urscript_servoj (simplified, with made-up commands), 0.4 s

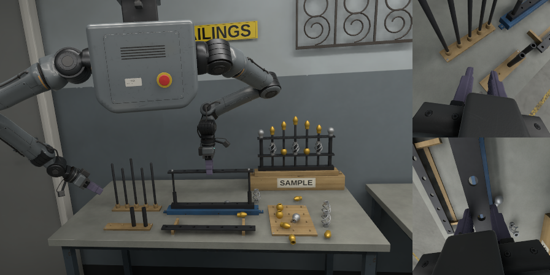R joints 58 52 -100 120 -68 -33 77, 279 -224 972, -2 1 -100, 97 -25 -2, 32. L joints -17 73 -42 107 -12 10 28, 275 288 937, 32 -64 -70, -89 -45 0, 29. Torso joints 638. Base. Camera -1088 -66 1468, 97 -11 -24, -12 -99 -6
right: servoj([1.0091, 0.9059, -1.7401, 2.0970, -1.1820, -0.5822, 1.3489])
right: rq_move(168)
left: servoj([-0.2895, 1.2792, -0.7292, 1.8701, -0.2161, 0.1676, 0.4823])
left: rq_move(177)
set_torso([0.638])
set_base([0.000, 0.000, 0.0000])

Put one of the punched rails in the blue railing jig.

right: servoj([0.9975, 0.9068, -1.7422, 2.0864, -1.1647, -0.5911, 1.3311])
right: rq_move(255)
left: servoj([-0.2890, 1.2785, -0.7292, 1.8693, -0.2167, 0.1677, 0.4820])
